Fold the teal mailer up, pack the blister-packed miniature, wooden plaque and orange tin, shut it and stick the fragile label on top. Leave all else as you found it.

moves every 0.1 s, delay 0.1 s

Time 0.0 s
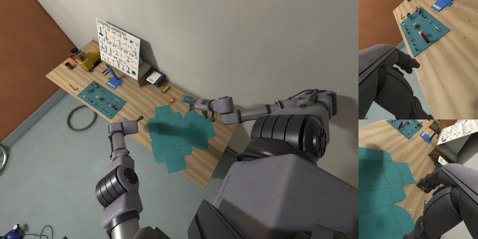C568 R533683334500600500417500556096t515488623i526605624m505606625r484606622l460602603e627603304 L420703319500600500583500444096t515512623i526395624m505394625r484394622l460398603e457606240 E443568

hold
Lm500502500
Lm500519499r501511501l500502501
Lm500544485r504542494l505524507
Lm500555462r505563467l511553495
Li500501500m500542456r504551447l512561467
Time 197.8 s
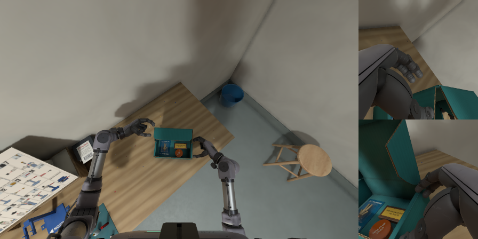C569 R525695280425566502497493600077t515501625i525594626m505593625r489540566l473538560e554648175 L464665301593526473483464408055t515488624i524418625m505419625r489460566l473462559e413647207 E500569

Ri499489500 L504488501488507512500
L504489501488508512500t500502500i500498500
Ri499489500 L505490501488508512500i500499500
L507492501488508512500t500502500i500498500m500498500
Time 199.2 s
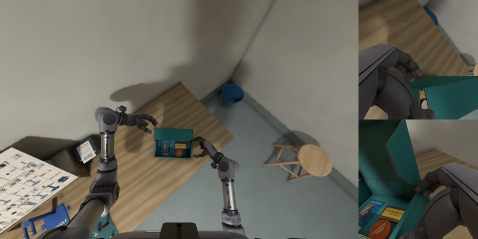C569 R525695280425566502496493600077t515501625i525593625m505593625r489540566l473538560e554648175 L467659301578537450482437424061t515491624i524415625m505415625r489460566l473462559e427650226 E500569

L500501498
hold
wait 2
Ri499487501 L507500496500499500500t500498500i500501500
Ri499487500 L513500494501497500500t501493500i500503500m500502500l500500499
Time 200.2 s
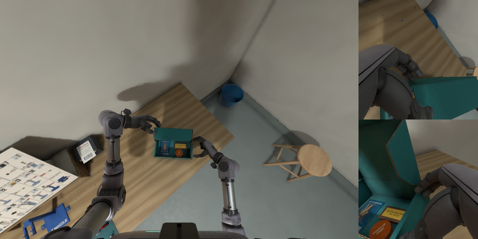C569 R525695280425566502496493600076t515501625i524590625m505593625r489540566l473538560e554648176 L474660298580539455485440422054t515486624i524419625m505418625r489460566l473463559e435652220 E500569

Ri499491501 L499506484519501499500t500496500m500501500l500499500
L499506484520500499500t501489499i500504500m500503500r500499498l500500498
L499506484519500499500t501482497i499507499m500507499r500500497
Ri499491500 L499507483519500499500t501479496i499509499m500509498r500500497l500500497
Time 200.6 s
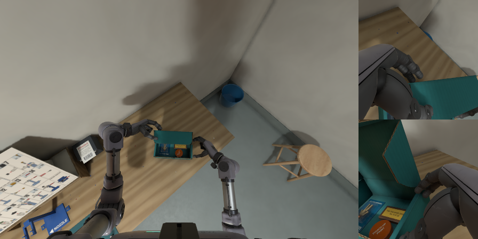C569 R525695280425566502496493600076t515501625i525591626m505593625r489540566l473538560e554648175 L474662292581549467484464408045t516481624i523423625m505420625r489460565l473462559e432653204 E500569

Ri499492500 L499507485517500498500t500489498i500504500m500506499r500500497
L499507487515500499500t500493499i500505500m500509499l500500498
L499508488514500499500t499500501i500502500m500507500r500500499l500500499
L499508488513500499500t498508502i500498500m500503500r500500503l500500502
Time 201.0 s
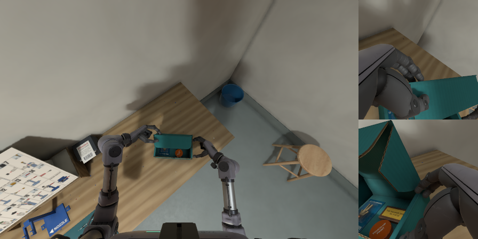C569 R525695280425566502496493600076t515501625i525591625m505593625r489540566l473538560e554648175 L474665288581555479484488402027t517468622i523430625m505424625r489460561l473462556e429651191 E500569

Ri499493501 L499509488513500499500t498512502i500495501m500500501r500500505l500500503
L499509489513500499500i500497501m500501501l500500503
L500509490513500499500t499509501i500498500m500501500
L500510490514500499500i500501500m500503500
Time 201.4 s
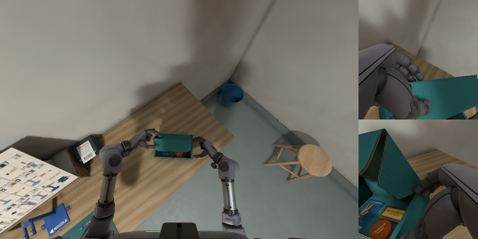C569 R525695279425566502496493600076t515501625i525591626m505593625r489540566l473538560e555648175 L473668284582557491483508402039t516479624i523426626m505424626r489460566l473462559e427648182 E500569

Ri499493501 L500510490514501499500i500500499
L499510491514501499500t499500500i500501500m500501500
Ri499493500 L499511491514501499500t499492499i500502500m500502499r500500499
Ri499494500 L500512491515501499500t500485497i500505499m500506498r500500497l500500498
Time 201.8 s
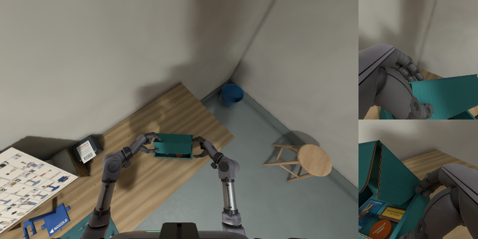C569 R525695279425566502496493600076t515501625i525591626m505593625r489540566l473538560e555648175 L473671281582557502483529406042t516483625i523427625m505426626r489460566l473462559e423645175 E500569

L500512491516500499500t500479496i499509499m500510497
L499513490517500499500t500483496i499509498m500511497r500500497l500500497
L499515489516501499500t499490498i499508499m500510498r500500497
L499515490517501499500t499497499i500503499m500505499r500500498
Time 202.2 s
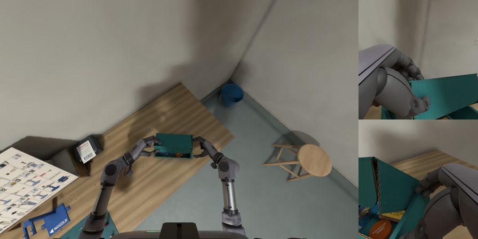C569 R525695279425566502496493600076t515501625i525592625m505593625r489540566l473538560e554648175 L474676277583553516482553417023t516469622i522433624m505430624r489459562l473462556e418642173 E500569

Ri499494501 L498513492515500500500t500500501i500500501m500501500r500500501l500500501
L498512493512500500500t501500500i500499500m500499500
L499512494511501499500i500499500m500498500
Ri499494500 L499512494511501499500t499500500
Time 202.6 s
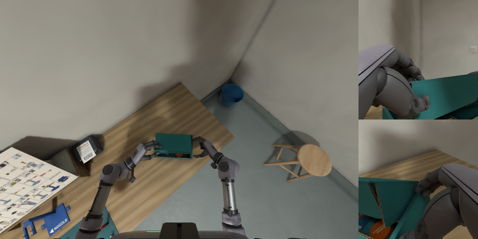C569 R525695279425566502496493600077t515501625i525592626m505593625r489540566l473538560e555648175 L473681274583549526482568429025t518470623i522431625m505429625r489460563l473462557e416642174 E500569

L499511495508500499500
L499510497506500500500m500501500
L499509497505501500500
Ri499494501 L499508497504501500500
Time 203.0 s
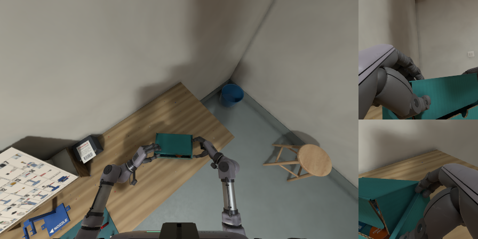C569 R525695279425566502496493600077t515501625i525592625m505593625r489540566l473538560e554648175 L473685272584545531482575437026t518470623i522431625m505428625r489459563l473462557e417643175 E500569

L500505498t498500499m500502499
L500502500i500502500
Lt498499499
hold
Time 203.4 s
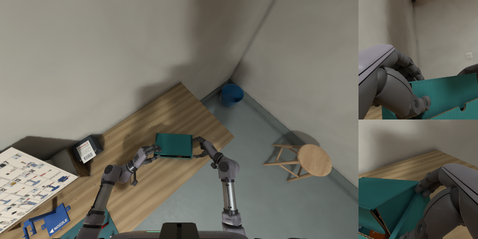C569 R525695279425566502496493600077t515501625i525592625m505593625r489540566l473538560e554648175 L473686272584545531482576438027t518471623i522431625m505428624r489459563l473462557e417643176 E500569

Lt497500500i500499500m500500499
Lt497504500i500495500m500496500
Lt496513501i501489500m500491500r500500502l500500501
Lt496518501i501489500m500488501l500500502
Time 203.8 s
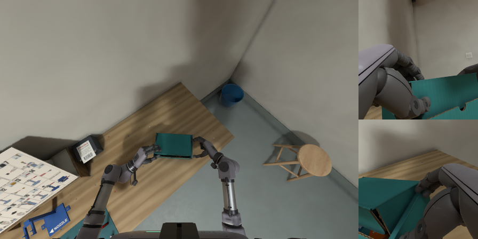C569 R525695279425566502496493600077t515501625i525592625m505593625r489540566l473538560e554648175 L473686272584545531482576438041t515479623i523424625m505422624r489460564l473462558e417643176 E500569

Lt497518501m500489501r500500502
Lt497514500
Ri500495500 Lt498509500m500500501r500500501
L500501498496500500500m500504500
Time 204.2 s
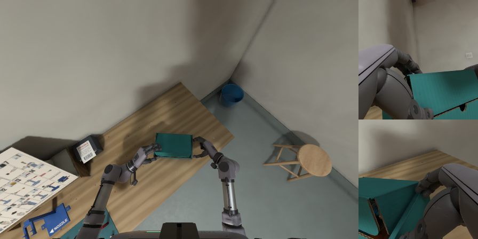C569 R525695279425566502496493600077t515501625i525592625m505593625r489540566l473538560e555648175 L473686272584545531482576438058t514490624i524419625m505415626r489460565l473462559e417643176 E500569

L500501497492500500500t500502500i500501500m500501500
L500501496491500501500t501492500i500504500m500502499r500500499l500500499
L500501495490500501500t502484499i499507500m500505499r500500497l500500497
L497504491488499501500t502478498i499510500m500508499
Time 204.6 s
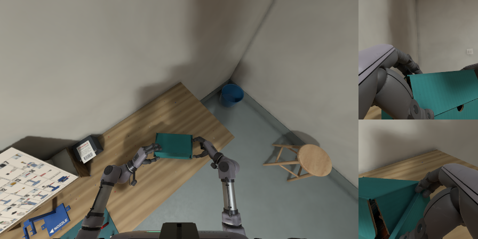C569 R525695279425566502496493600077t515501625i525592625m505593625r489540566l473538560e555648175 L473686271584549525482568429052t515485624i524419625m505415625r489459564l473462558e417642173 E500569

L494509486488498502500t501487498i499508499m500506499r500500497
Ri500496501 L495517485491498503500t499500500i500506499m500505499r500500497l500500498
R500504496 L496523488t499506501i499507499m500507499l500500498
R500496496i500497501 L496527490t499509502i499509500m500510500r500500497l500500498
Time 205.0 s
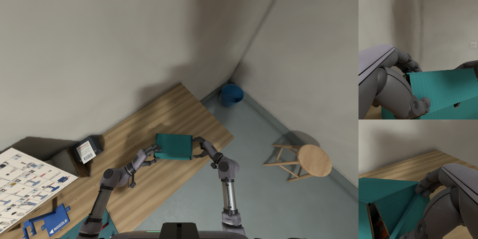C569 R525695279425566502496493600076t515501625i525591625m505593625r489540566l473538560e554648175 L472688268583552522483561423055t515476623i525409625m505403624r489459561l473462555e417640170 E500569

R502488496 L497530492497500502500t500503500i499515500m500516500r500499497l500499498
R511481497i500501500 L498526493t501492499i498519500m500520500
R521479499i500503500 L500510501t500507500i500499500m500509500r500501506l500501505
R528481499i500504500 L500506500t499510501m500510500r500501506
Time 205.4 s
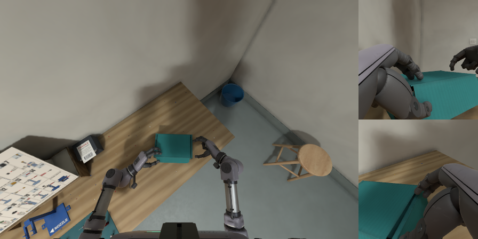C569 R531687278426567500496495600076t515501625i524591626m505593625r489540566l473538560e560647174 L471696266582552521482560422049t516481624i523423625m505411625r489460561l473463556e419642172 E500569

R528484499 Lt498512501m500511500r500501506
R518490500 Lt498509500m500513500r500500503l500500502
R507496500i500500499 Lm500514500
Lm500515499
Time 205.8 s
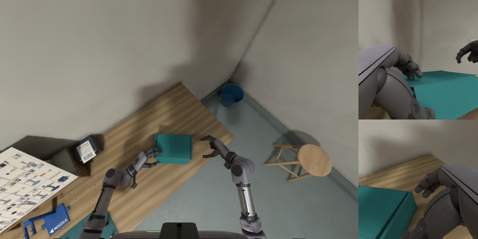C569 R537684278426567500496495600076t515501625i525592626m505593625r489540566l473538560e573646173 L471696266582552522482560422061t515492624i524419625m505412626r489460566l473463559e419642172 E500569

Lt499501500m500516499
Lt499499500m500516498
Lt499498500m500517498
R501500499 Lt499497500m500518498
R502500499 Lt500496499m500519497
Lt500495500m500520497
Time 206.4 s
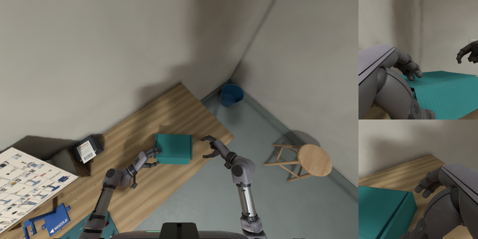C569 R538684278426567500496495600077t515501625i525592625m505593625r489540566l473538560e573646172 L471696266582552522482560422061t515492624i524419625m505414626r489460566l473463559e419642172 E500569

R501500499 Lt499494500m500521497
Lt499494500m500521496
Lt499494500m500522496
R495503500500501500500 L500502497500500500500t499494500m500523495
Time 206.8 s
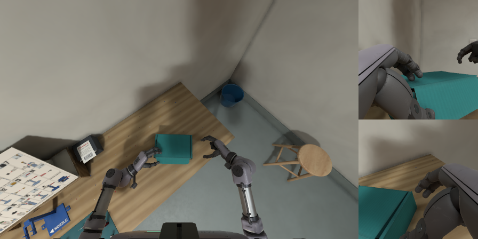C569 R538684278426567500496495600077t515501625i525592625m505593625r489540566l473538560e574646172 L471696266582552522482560422059t515490624i524419625m505414626r489460566l473463559e419642172 E500569

R485507500500502500500 L500494495505500497500t499493500
R478510500500503500500 L499488494509500495500t499497500i500497500m500518495
R475512500500503500500 L498483494511499494500t499502500m500510497
R480512501500502500500 L498481495512499494500t500504500i500498500m500501500
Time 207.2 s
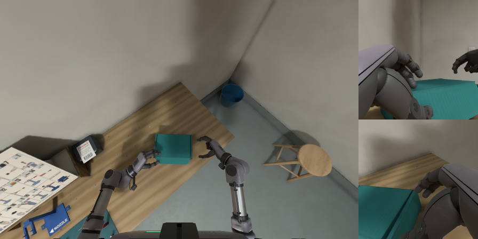C569 R529688278426567503500495600077t515501625i525592625m505593625r489540566l473538560e558647172 L471690265586543529488572431047t514487624i524417625m505433622r489460566l473463559e417641172 E500569

R486513501500502500500 L499480495512499493500t500507500i500497500m500493502
R493510501 L499481496512499493500t501502500i500501500m500493502
R498505500 L499481497512499493500t500504500i500498500m500484503
L499485498510499495500t500505500i500497500m500485502
